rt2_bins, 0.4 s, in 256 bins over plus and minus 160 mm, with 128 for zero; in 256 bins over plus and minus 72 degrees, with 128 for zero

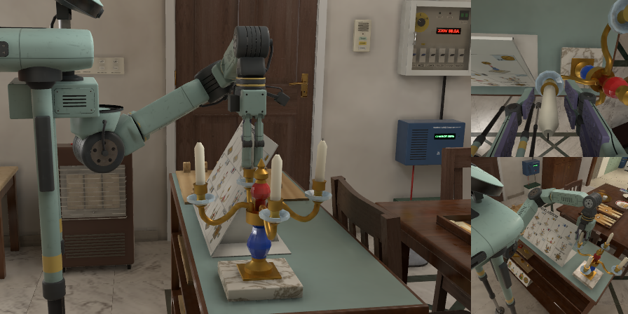R 533 -315 248, 0 -3 -100, -9 -100 3, 46. Base. Camera 151 -1523 515, 27 94 -21, 96 -27 2

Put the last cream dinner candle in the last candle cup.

0 94 136 141 128 128 128 158 128 128 128
